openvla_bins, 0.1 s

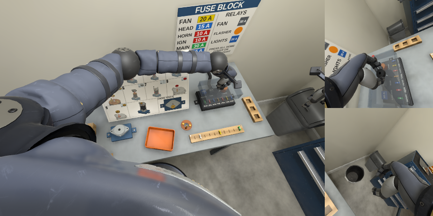R 624 -26 629, 0 46 89, 83 -50 26, 38, tips 15 20 124, 24 73 125, 6 73 125, -10 40 66, -21 39 60. L 285 -108 707, 0 45 89, -85 47 -23, 21, tips 15 -29 124, 24 -65 125, 6 -64 125, -10 -42 56, -22 -42 51. Base. Head 23 63. Camera 708, 0 -45 -89

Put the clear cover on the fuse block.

128 128 128 128 128 128 100 128 128 128 128 128 128 128 128 128 128 128 128 128 128 128 128 129 130 128 128 128 16 128 128 128 128 128 128 128 128 128 128 128 128 128 128 128 128 128 128 128 128
